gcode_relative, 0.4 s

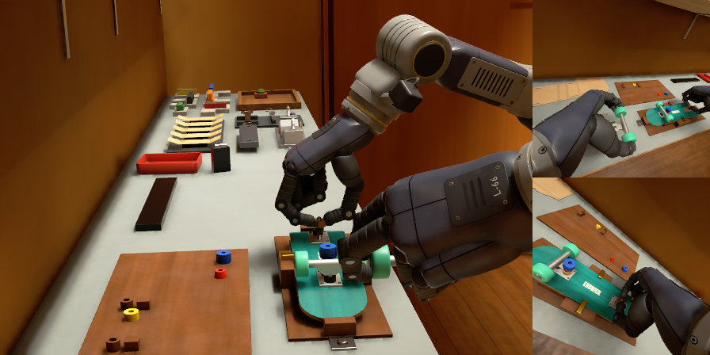R 498 -165 37, 0 0 -100, 99 13 0, 3, tips 17 33 106, 19 58 107, 6 45 63, -10 43 56, -22 42 51. L 407 149 121, 10 -70 -71, -99 -14 0, 68, tips 15 -7 124, 24 -90 126, 6 -90 126, -10 -43 56, -22 -42 51. Base. Camera 459 704 331, 11 -96 -26, -99 -11 -3

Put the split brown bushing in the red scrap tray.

T1 G91 G1 X0.5 Y0.3 Z13.8 A0.0 B0.0 C0.0 S0.0
T1 M100 (thumb) -0.2 -1.8 1.2
T1 M100 (index) -1.0 1.0 1.3
T1 M100 (middle) 0.0 -1.0 2.6
T1 M100 (ring) 0.5 0.5 1.2
T1 M100 (little) 0.6 -1.1 1.3
T2 G91 G1 X0.0 Y0.0 Z0.0 A0.0 B0.0 C0.0 S53.2
